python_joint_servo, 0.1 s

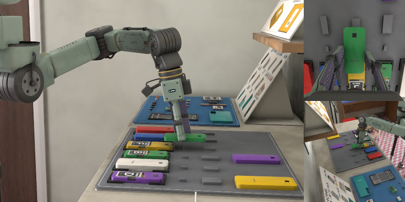R joints -58 104 80 121 -97 -85 -56, 673 -39 57, 20 -3 -98, -15 -99 0, 47. Torso joints 588. Base. Camera 551 -1239 369, 3 98 -19, 100 -3 1
arm.servo_j([-1.018, 1.812, 1.392, 2.117, -1.700, -1.483, -0.975])
arm.gripper.move(0.047)
torso.move(0.588)
base.move(0.000, 0.000, 0.000)

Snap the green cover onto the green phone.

arm.servo_j([-0.997, 1.825, 1.359, 2.232, -1.725, -1.492, -1.121])
arm.gripper.move(0.042)
